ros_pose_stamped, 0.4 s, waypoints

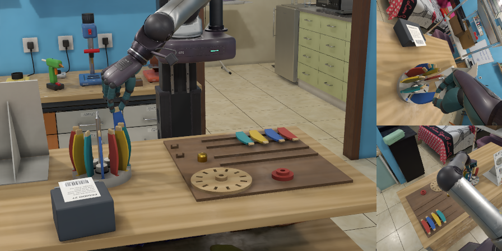R 592 -299 183, -28 -15 -95, 48 -88 0, 4, tips 15 32 125, 16 59 126, 7 44 65, -10 42 58, -22 41 52. Base. Camera 1966 -395 561, -93 20 -30, 21 98 -3
pose: {position: {x: 0.5916, y: -0.2987, z: 0.1831}, orientation: {x: 0.956, y: 0.244, z: -0.158, w: 0.040}}
gripper: {position: 0.0042}
thumb: {thumb_x: 0.0152, thumb_y: 0.0324, thumb_z: 0.1246}
index: {index_x: 0.0156, index_y: 0.0590, index_z: 0.1258}
middle: {middle_x: 0.0066, middle_y: 0.0441, middle_z: 0.0650}
ring: {ring_x: -0.0099, ring_y: 0.0421, ring_z: 0.0577}
little: {little_x: -0.0219, little_y: 0.0411, little_z: 0.0521}
base: {forward: 0.0000, left: 0.0000, turn_left: 0.000}

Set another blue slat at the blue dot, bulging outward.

pose: {position: {x: 0.5955, y: -0.2988, z: 0.1661}, orientation: {x: 0.955, y: 0.241, z: -0.163, w: 0.060}}
gripper: {position: 0.0000}
thumb: {thumb_x: 0.0163, thumb_y: 0.0405, thumb_z: 0.1225}
index: {index_x: 0.0169, index_y: 0.0511, index_z: 0.1234}
middle: {middle_x: 0.0065, middle_y: 0.0441, middle_z: 0.0654}
ring: {ring_x: -0.0101, ring_y: 0.0415, ring_z: 0.0583}
little: {little_x: -0.0216, little_y: 0.0411, little_z: 0.0520}
